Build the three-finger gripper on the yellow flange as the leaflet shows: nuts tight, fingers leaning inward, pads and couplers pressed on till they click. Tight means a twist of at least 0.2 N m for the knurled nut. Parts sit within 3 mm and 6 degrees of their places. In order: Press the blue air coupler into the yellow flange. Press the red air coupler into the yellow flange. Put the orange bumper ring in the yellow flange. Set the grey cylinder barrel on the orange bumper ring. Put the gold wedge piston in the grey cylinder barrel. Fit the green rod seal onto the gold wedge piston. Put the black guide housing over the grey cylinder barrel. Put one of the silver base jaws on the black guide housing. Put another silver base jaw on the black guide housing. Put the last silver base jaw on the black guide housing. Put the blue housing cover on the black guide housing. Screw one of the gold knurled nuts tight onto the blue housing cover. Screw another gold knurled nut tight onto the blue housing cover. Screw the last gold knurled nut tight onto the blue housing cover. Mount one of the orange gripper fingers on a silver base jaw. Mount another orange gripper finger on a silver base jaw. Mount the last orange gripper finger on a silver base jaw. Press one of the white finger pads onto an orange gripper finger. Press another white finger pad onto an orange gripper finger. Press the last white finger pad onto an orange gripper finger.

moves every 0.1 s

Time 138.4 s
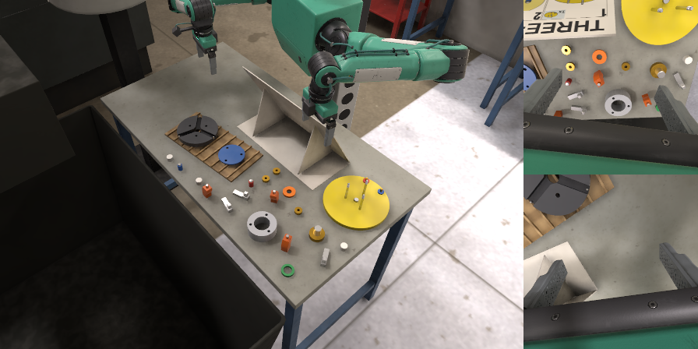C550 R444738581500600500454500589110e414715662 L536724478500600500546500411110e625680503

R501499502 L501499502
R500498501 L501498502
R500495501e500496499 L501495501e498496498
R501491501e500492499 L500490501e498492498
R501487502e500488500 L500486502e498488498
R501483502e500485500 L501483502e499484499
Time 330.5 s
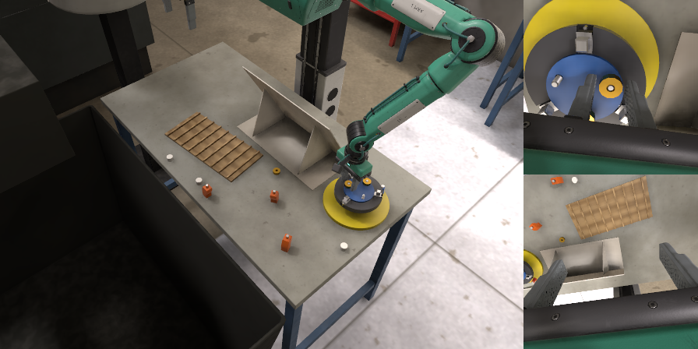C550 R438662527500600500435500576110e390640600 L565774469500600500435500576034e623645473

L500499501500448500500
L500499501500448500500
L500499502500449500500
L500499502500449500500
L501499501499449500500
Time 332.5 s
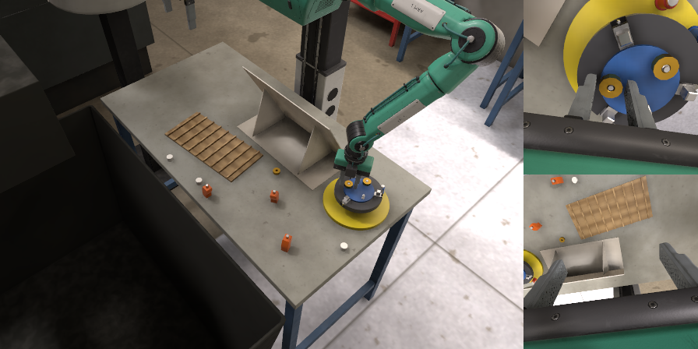C550 R438662527500600500435500576110e390640600 L565774469500600500595500468034e623645473

hold
hold
L500499502500500501466
hold
hold
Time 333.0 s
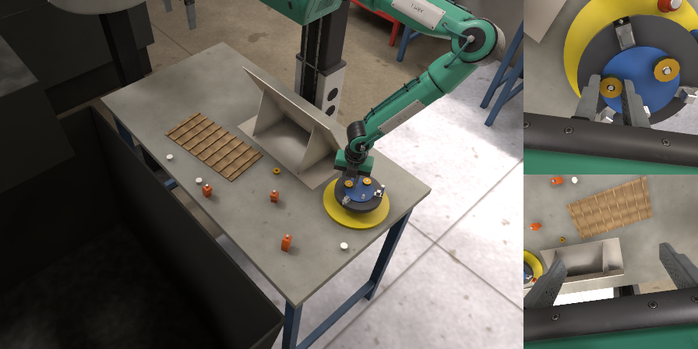C550 R438662527500600500435500576110e390640600 L565774469500600500595500470025e623645473

hold
L500499502500504500500
L500499502500521500500
L500499502500540500500
L500499502500550500500
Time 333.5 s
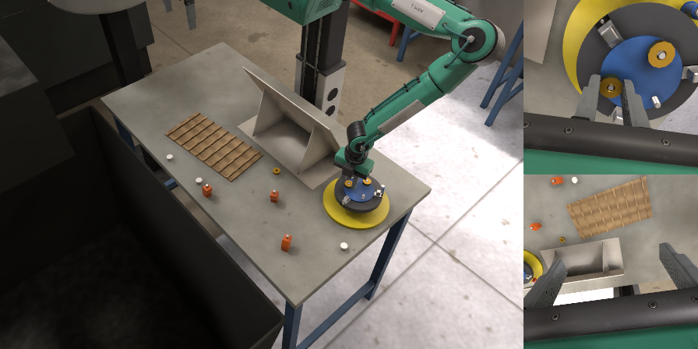C550 R438662527500600500435500576110e390640600 L565774469500600500576501435025e623645473

L500499502500552500500
L500499502500551500500
L500499502500551500500
L500499501500552500500
L500499501500552500500
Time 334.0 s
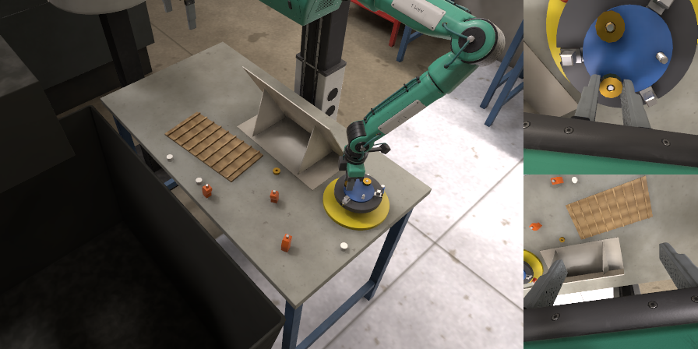C550 R438662527500600500435500576110e390640600 L565774469499600501491501400025e623645473

L500499501499551500500
L501499501500551500500
L500499501500552500500
L500499501499552500500
L500499501499551500500
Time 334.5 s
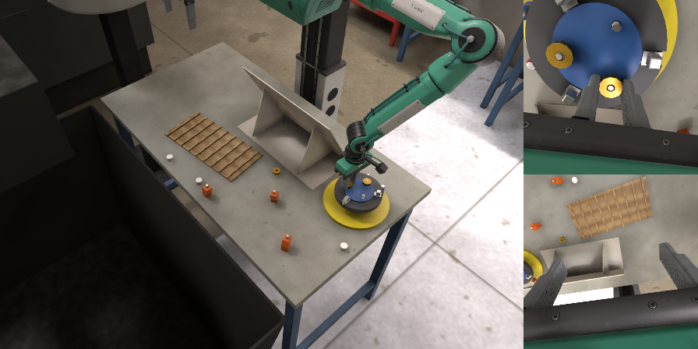C550 R438662527500600500435500576110e390640600 L565774469500600501414500449025e623646473

L500499501499551500500
L500499501499552500500
L500499501499552500500
L500499501499552500500
L500499501500552500500
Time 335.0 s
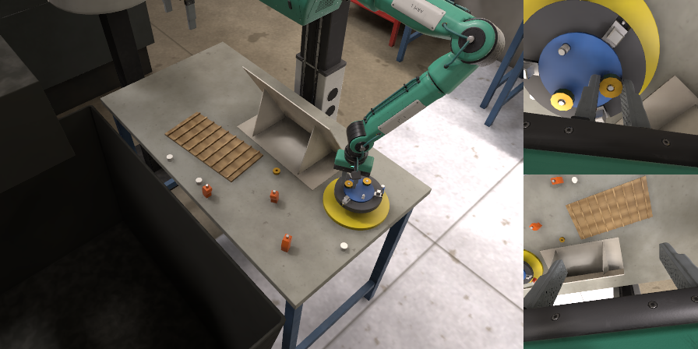C550 R438662527500600500435500576110e390640600 L566774469500600501409500541025e623646473

L500499501500551500500
L500499501500551500500
L500499501500552500500
L500499501500548500500
L500499501500530500500
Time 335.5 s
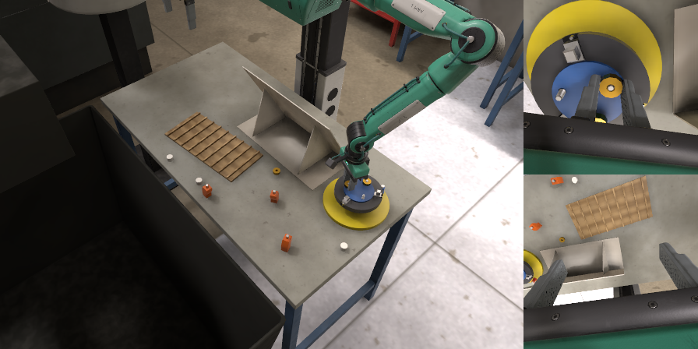C550 R438662527500600500435500576110e390640600 L566774469500600501474499597025e623646473

L500498501500511500500
hold
hold
L500498501500500500515
L500498501500500500509
hold
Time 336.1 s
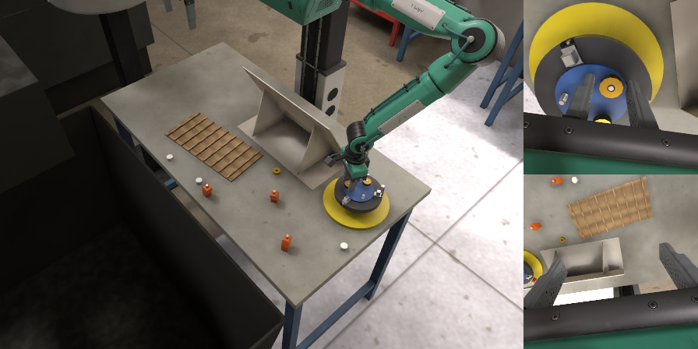C550 R438662527500600500435500576110e390640600 L565774468500600501478499598034e623645473

L500499502
L500499502500497500500
L500499502500479500500
L500499502499460500500
L500499502499450500500
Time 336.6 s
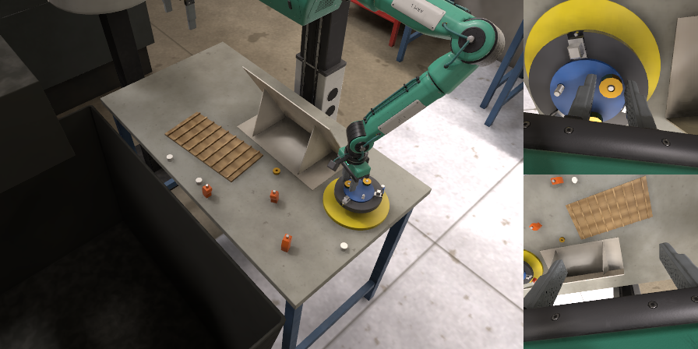C550 R438662527500600500435500576110e390640600 L565774469500600500451500587034e623645473

L500499502500449500500
L500499501500448500500
L501499501500448500500
L501499502500449500500
L500499502500449500500
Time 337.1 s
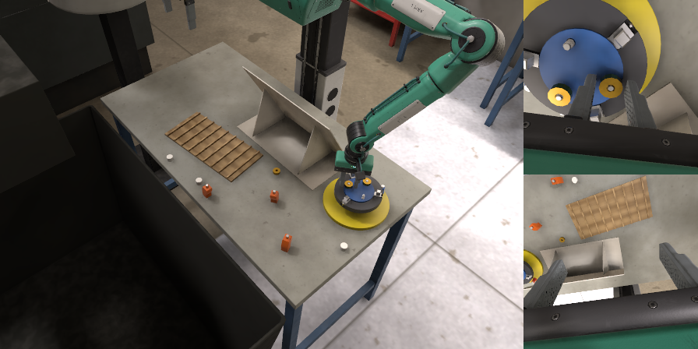C550 R438662527500600500435500576110e390640600 L566774469500600501401500510034e623645473

L500499502499449500500
L500499501499448500500
L500499501500448500500
L500499502500449500500
L501499502500449500500
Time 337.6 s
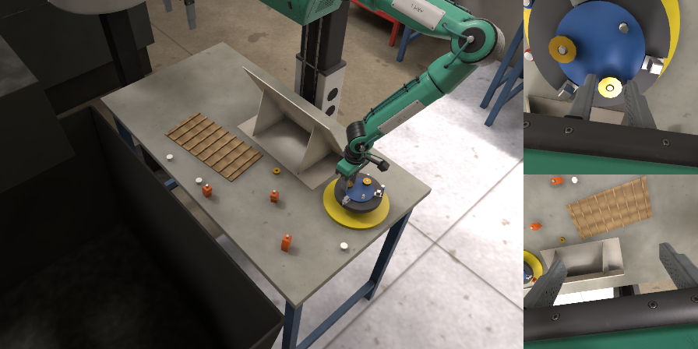C550 R438662527500600500435500576110e390640600 L565774469500600500434500425034e623646473

L501499502500448500500
L500499501500448500500
L500499501500449500500
L500499502500449500500
L501499502500449500500
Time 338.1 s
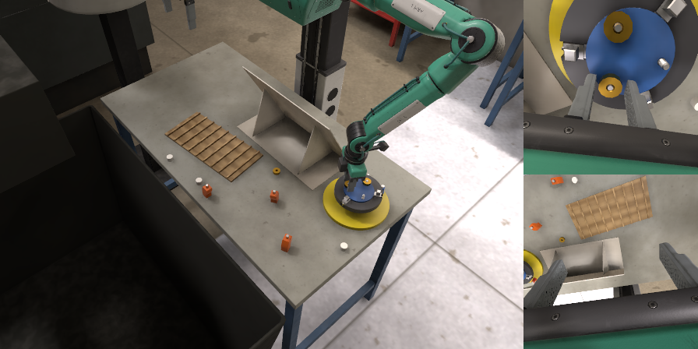C550 R438662527500600500435500576110e390640600 L565774469500600501523501403034e623646473

L500499502500448500500
L500499501500448500500
L500499501499449500500
L500499502499452500500
L500499502500470500500
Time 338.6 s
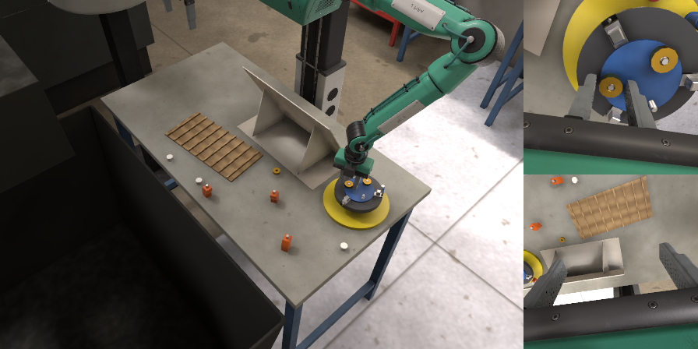C550 R438662527500600500435500576110e390640600 L565774469500600500592500460034e623646473

L500499502500489500500
hold
hold
L501498501500500500466
hold
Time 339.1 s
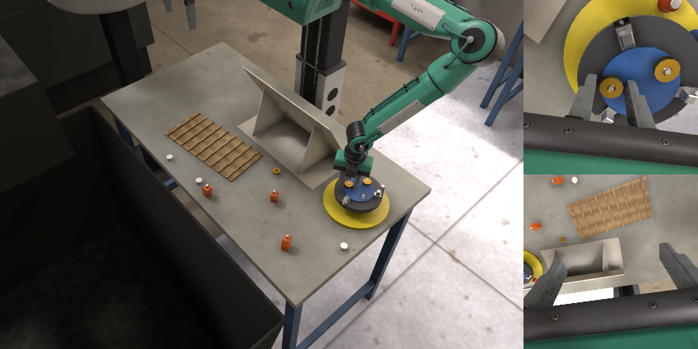C550 R438662527500600500435500576110e390640600 L565774469500600500595500470026e623646473

hold
hold
L500499501500504500500
L500499501500521500500
L500499501500540500500
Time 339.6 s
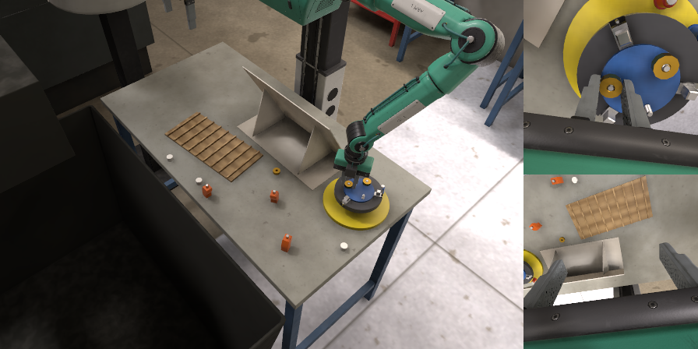C550 R438662527500600500435500576110e390640600 L565774469500600500591500458025e623646473

L500499501500549500500
L500499501500551500500
L500499501500552500500
L500499501500552500500
L500499501500551500500
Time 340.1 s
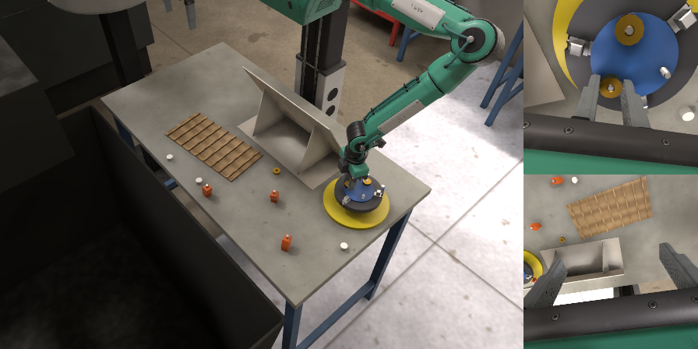C550 R438662527500600500435500576110e390640600 L565774469500600500520500402025e623646473

L500499501500551500500
L500499501500552500500
L500499501500552500500
L500499501500551500500
L500499501500551500500
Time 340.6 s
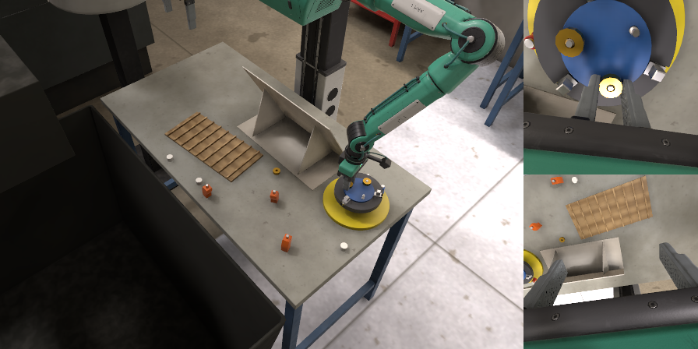C550 R438662527500600500435500576110e390640600 L565774469499600500432500427025e623646473

L500499501500552500500
L500499501500552499500
L500499501500552499500
L500499501500552500500
L500499501500551500500
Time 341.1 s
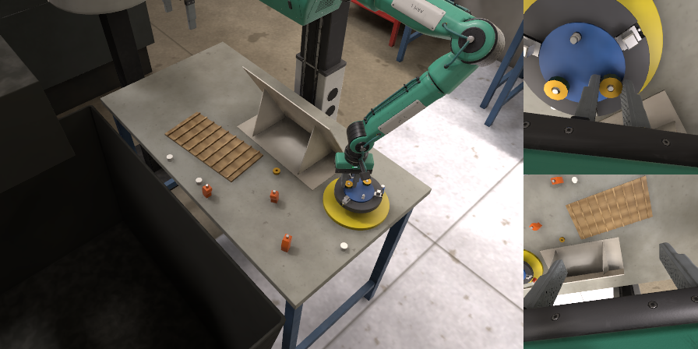C550 R438662527500600500435500576110e390640600 L565774469500600501401499513025e623646473

L500499501499551500500
L500499501499552500500
L500499501500552500500
L500499501500551500500
L500499501499548500500
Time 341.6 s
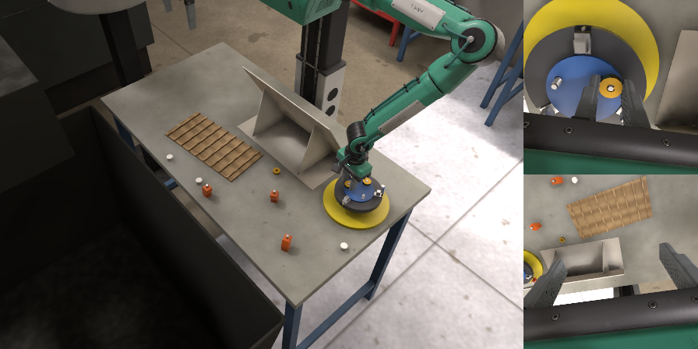C550 R438662527500600500435500576110e390640600 L565774469500600501453499588025e623646473

L500499501499531500500
hold
hold
hold
L500499501500500500515
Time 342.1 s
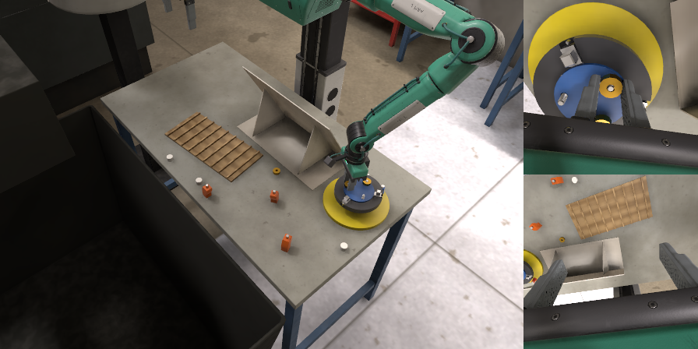C550 R438662527500600500435500576110e390640600 L565774469500600501478499598025e623646473

L500499501500500500509
hold
L501499502499500500500
L501499502499489500500
L500499502500469500500
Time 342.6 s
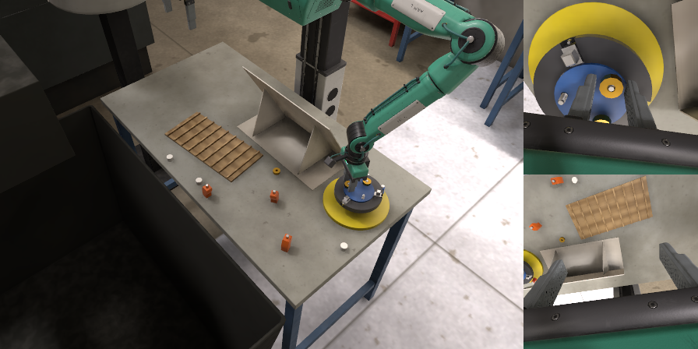C550 R438662527500600500435500576110e390640600 L566774469500600500473500596034e623646473

L500499502500454500500
L500499501500449500500
L500498502500448500500
L500498502500448500500
L501499502500449500500
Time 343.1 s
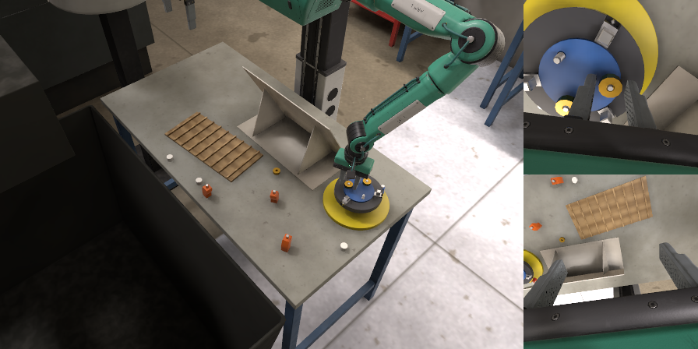C550 R438662527500600500435500576110e390640600 L565774469500600501407499538034e623646473

L501499501500449500500
L500499501499448500500
L500499501499448500500
L500499502500449500500
L500499502500449500500
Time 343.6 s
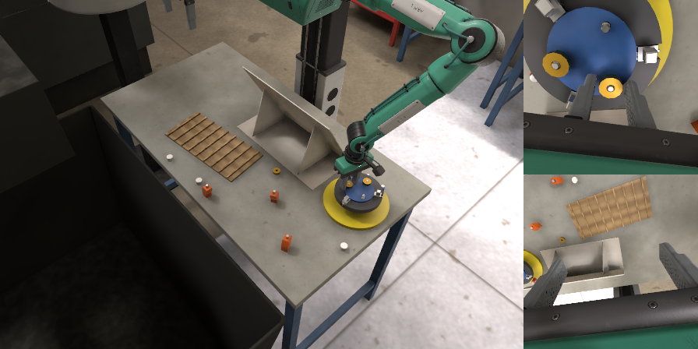C550 R438662527500600500435500576110e390640600 L566774469500600500415500447034e623646473

L500499502500448500500
L500499502500448500500
L500499501500449500500
L500499501500449500500
L501499501500448500500
